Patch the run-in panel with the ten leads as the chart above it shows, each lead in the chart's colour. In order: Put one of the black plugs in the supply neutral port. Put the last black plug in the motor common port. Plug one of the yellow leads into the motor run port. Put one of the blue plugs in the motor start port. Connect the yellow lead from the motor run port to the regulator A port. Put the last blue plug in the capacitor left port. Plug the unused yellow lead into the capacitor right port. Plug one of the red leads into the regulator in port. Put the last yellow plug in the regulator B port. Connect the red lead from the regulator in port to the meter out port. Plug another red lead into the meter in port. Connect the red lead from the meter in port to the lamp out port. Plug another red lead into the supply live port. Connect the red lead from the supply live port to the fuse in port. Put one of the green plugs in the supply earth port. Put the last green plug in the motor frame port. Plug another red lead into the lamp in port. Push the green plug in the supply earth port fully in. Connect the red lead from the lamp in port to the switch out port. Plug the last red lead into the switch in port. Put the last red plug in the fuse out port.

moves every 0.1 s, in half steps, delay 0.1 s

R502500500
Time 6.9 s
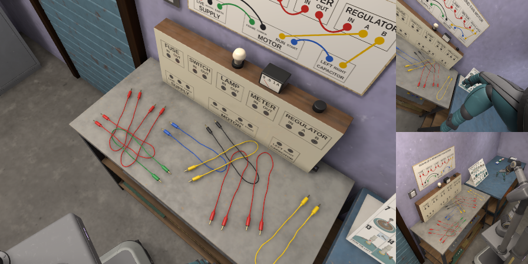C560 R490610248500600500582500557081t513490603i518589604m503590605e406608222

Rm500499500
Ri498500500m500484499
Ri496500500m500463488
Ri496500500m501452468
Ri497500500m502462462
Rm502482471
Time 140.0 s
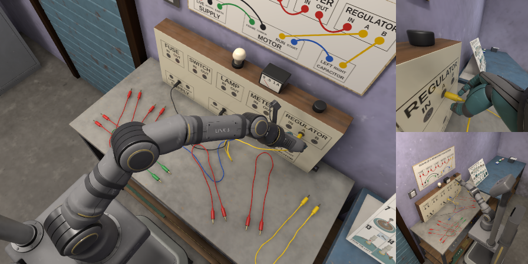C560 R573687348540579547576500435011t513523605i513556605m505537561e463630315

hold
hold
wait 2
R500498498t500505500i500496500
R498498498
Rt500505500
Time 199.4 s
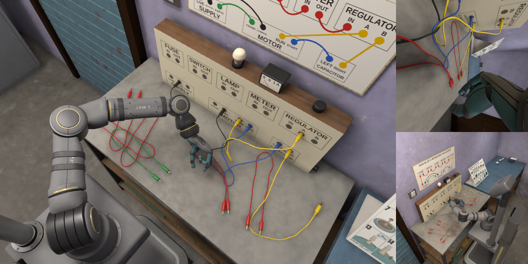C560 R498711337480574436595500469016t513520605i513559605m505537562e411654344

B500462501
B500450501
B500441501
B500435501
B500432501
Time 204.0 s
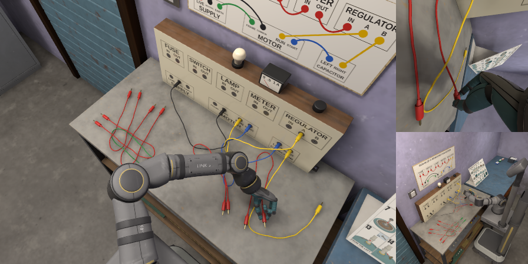C560 R549718299501572431600503504001t513530605i513551606m506537559e454654302

R500440548492422508500
R502444552492422506500m500500497
R504450552492420508500
R504454552492420508500
R507456554492420508500
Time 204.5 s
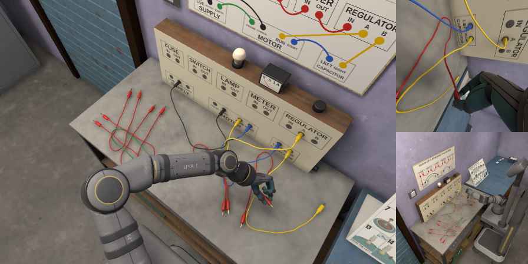C560 R550706309534570437583510555001t513530605i513551606m506537555e448637293

R507458554492422506500
R507458554492422506500
R506460550492422508500
R508460550492422510500
R510460550492422510500t501509497i501491497
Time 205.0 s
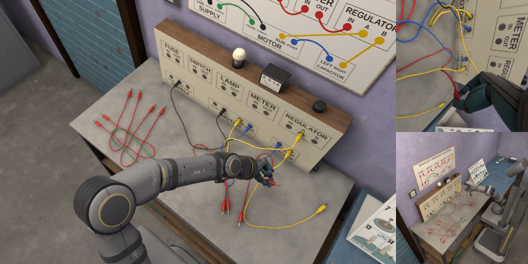C560 R551697321559569459541518589001t513530605i513551606m506537555e457619280

R510460548494430508500t501510497i502489497m500500499
R510460542496438506500t501512496i502488496
R510462538496444504500t501514495i502486495m500501498e581480436
R510462540496444504500t501515494i502485494e568492453
R510464544494438506500t501513496i502487496e563500469
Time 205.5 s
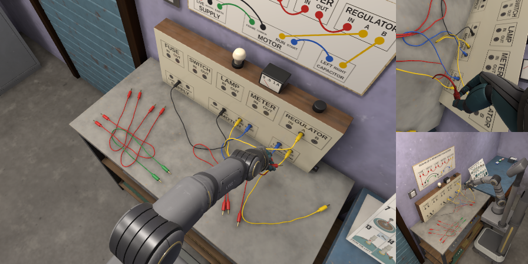C560 R553690331568572486495524597001t513530605i513550606m506537554e480608263

R512464551494432506500t502513495i503486495
R519464559494426508500t502514495i503485495
R527474567494422508500
R537488572494420510500
R541506566494428508500
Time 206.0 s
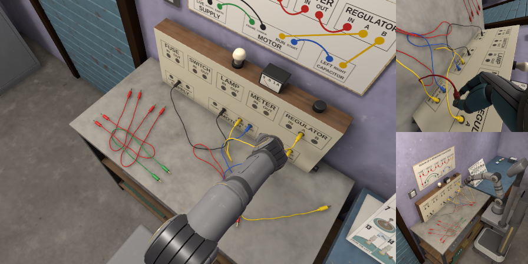C560 R556683342565575514452527583001t513531604i514551606m506538553e493610261

R543524552496446506500
R534528534498468502500
R521520517500484502500
hold
Rt502510497i500489496
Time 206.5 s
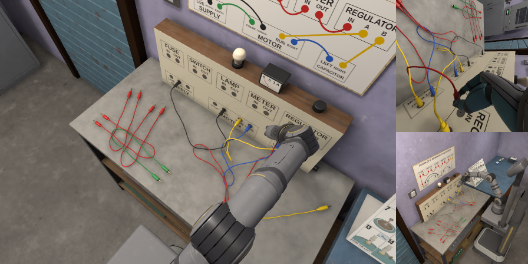C560 R563686353554578533425526561001t513531604i515551606m506538553e507620268

R502500500t502506498i500492497
Rt502507498m500499501
Ri501492498
R502500500500502500500t501509497i501491498
R504496506502506498500t501511497i501490497
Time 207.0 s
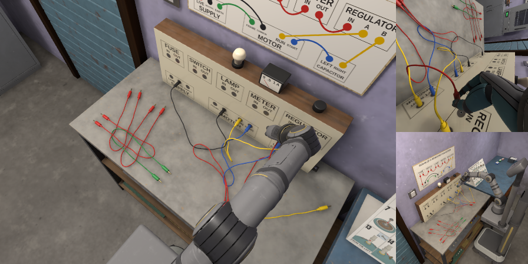C560 R563687353553578534424526560002t513530605i513551606m506538553e508621269

R509494512502510498500i501489497
R509492514m500501499
R509496512
R508498508
R508500508
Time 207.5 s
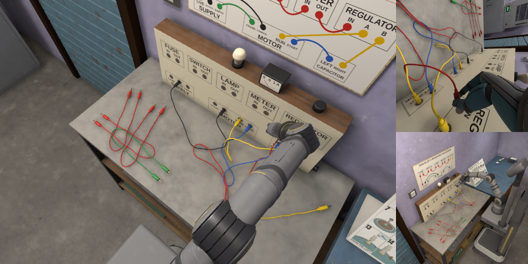C560 R564686355555577532427526563001t513531605i513551606m506538553e508622270

R508500506
R506502506
R506500504
R504502504
R506502504t500512495i502486495
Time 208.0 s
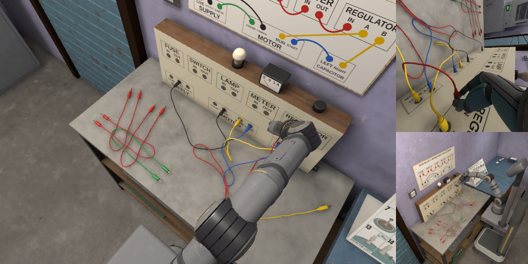C560 R565686356555577532427526563001t514531605i513551606m506538553e509623271

R506502504t500514494i503484494
R506500504t500516494i503482493
Rt500518493i503481492
Rt501519492i504479491
Rt500520491
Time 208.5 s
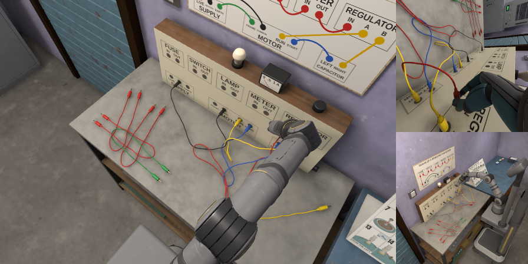C560 R565686356555577532427526563001t514531604i513550606m506538553e509623271

Ri504479491
hold
R502500498500498500500
R496500490500490500500
R493502486500484500500
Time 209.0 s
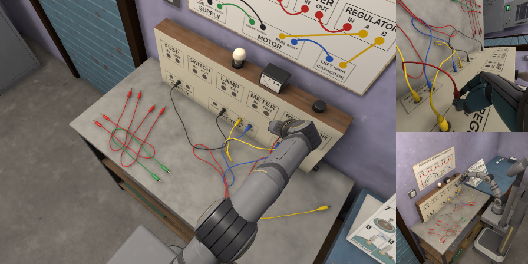C560 R565686356555577532427526563000t515531604i514550606m506538553e509623271

R493502488500482500500t500517493i503481492
R496500492500486500500t500511496i501487495
Rt501509497i500489496
R500500498500496500500t504509497
R500500500t505509497
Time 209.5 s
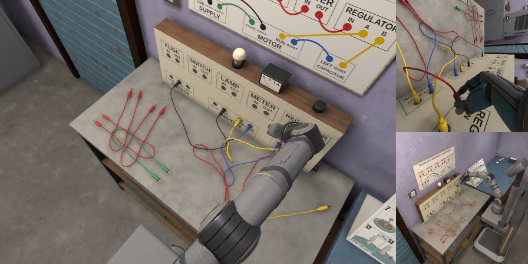C560 R564686355552577537421526556001t510531604i515550606m506538553e510623270

Rt505510497
hold
hold
hold
hold
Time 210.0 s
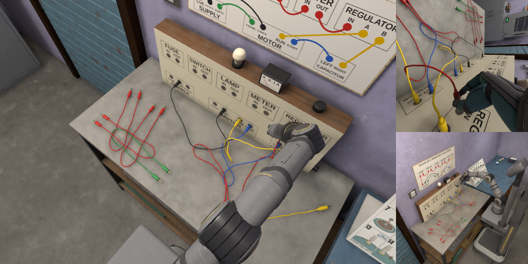C560 R564687355552577537421526555002t513530604i514550606m506538553e510623270

R498498498502506500500
R494498496502512498500
R496498498502514498500
R500498502502514498500
R506500508
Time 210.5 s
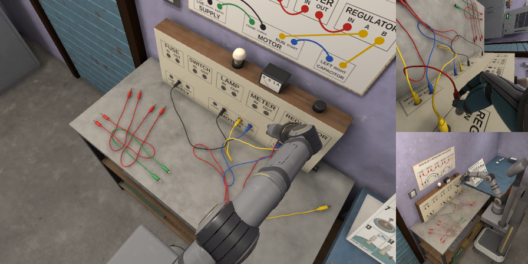C560 R564686355554576535424526559002t514530604i514550606m506538553e509622269

R511500512
R511500512
R508500510
R506500506
hold
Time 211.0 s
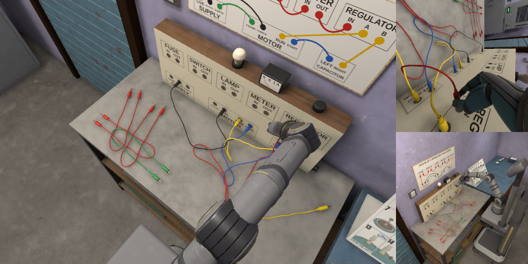C560 R565687356555576534426526562002t514530604i514550606m506538553e509623270

R504500502
R504500502
hold
hold
hold
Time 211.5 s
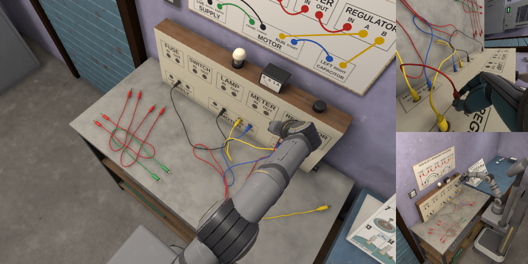C560 R566687357555576534426526562002t514530604i514550606m506538553e510624271

R496498492
R491498486
R489498484502500500500
R489498486
hold
hold
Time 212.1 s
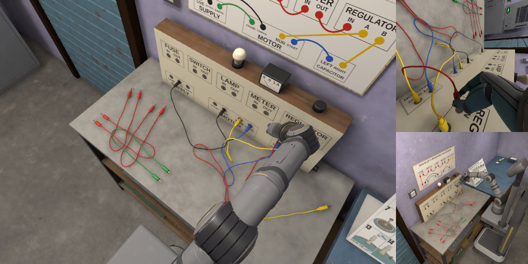C560 R564686355556576534426526562002t514530604i514550606m506538553e508622269

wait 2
R502500500500496500500
R502500502498492500500
R506500506
R508500510
R508500510
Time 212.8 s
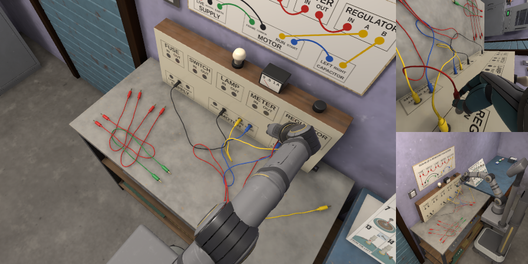C560 R564686355555576536424526560002t514530604i514550606m506538553e509622269

R508500508
R506500506
R506500504
R504500504
R504498504
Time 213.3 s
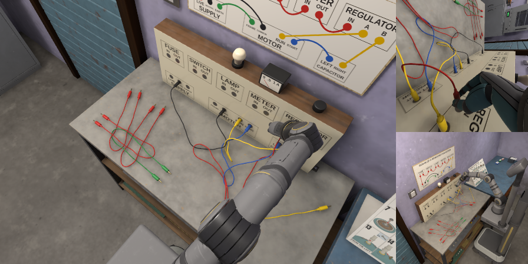C560 R566687357554576536424526560002t514530604i514550606m506538553e510624271

hold
hold
hold
R504500502t500513496i501488496
R506500504t501516494i502485495
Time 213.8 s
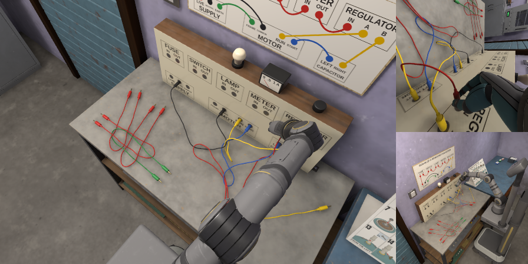C560 R566686357554576536424526560002t514530604i514550606m506538553e510624271

R508500506t501518493i502483493
R508502506t502519492i503480492
R506502508t502521491i504478491
R506502508t502522490i504477490
R502500508
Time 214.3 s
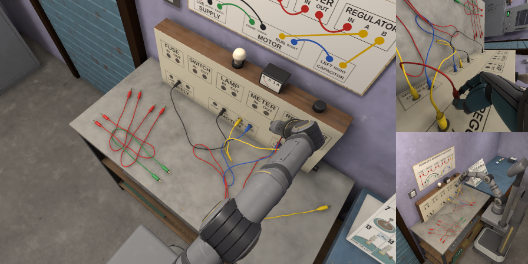C560 R567687358554576536424526560000t514531604i515551606m506538553e511625272

R502498508t502521491
R504496506
R506496504
R506498504
R506500504
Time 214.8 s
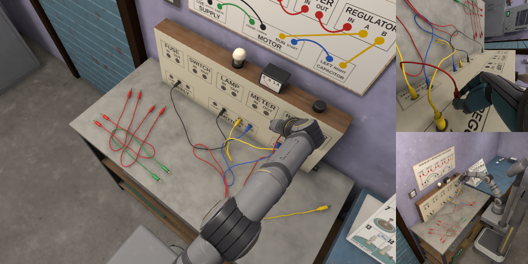C560 R567686359554576536424526559000t514531604i513550606m506538553e511626272

hold
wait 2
R504502502t500511496i502488496
Rt499500500i500499500
R498502494t500499500i500501500
R491502486500498500500t500498500i500502500
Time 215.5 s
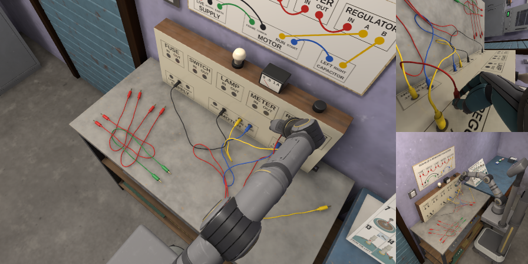C560 R567686359554576536424526559001t514531604i513551606m506538553e511626272

R483502479500496502500t500498500
R481502473500494502500t501498500i500502500
R485502479t500495500i500504500m500498503
Rt499496500i500503499m500499503
Ri500501499m500499506
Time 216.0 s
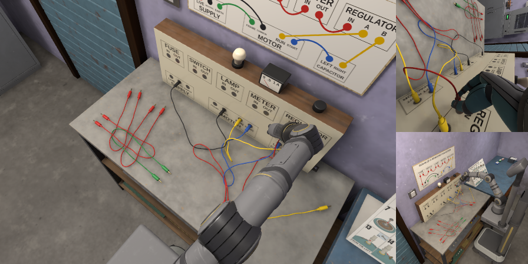C560 R564687355553576537423526558006t515527604i513554606m506538553e510623269

Rm500500504
hold
Rm500500502
R500498498t499505500i500495500m499500504
hold
R500496498
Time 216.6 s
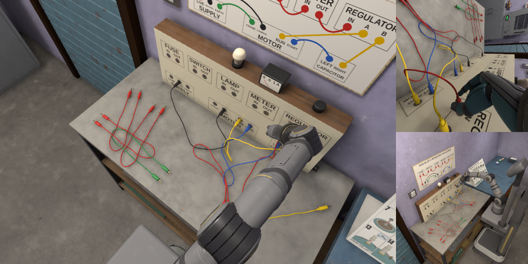C560 R564687355553576537422526557009t513524604i513555605m506537560e510623269

Rt500505500i501495500m500500501
R500498500t500504500i500495500
Rt500504500i500495500
Ri500498500
Rt501508497i502491497m500500499
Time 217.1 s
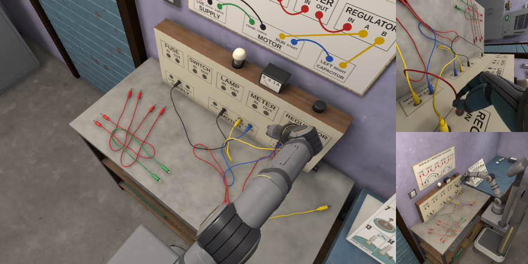C560 R564687354553576537422526557000t513530605i513548606m505537562e510622268

R504500504t502517493i503483492m500500497
R508498508498500500500t503524488i505476487
R513498511t502518493i503482492m500500497
R515498513t501519492i503482492m500500497
R517498513t501521491i504480490
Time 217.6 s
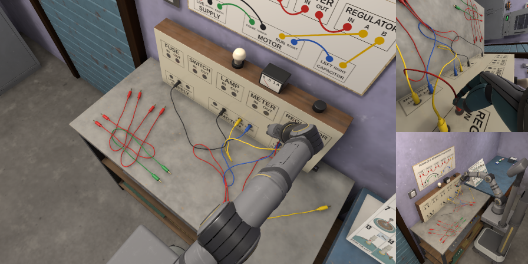C560 R564686355552577536422526557000t514532604i514546605m505537559e510623269

R517498511t501524489i504477488m500500497
R515500511t501526487i504474486
R513502511m500500497
hold
Rm500500498
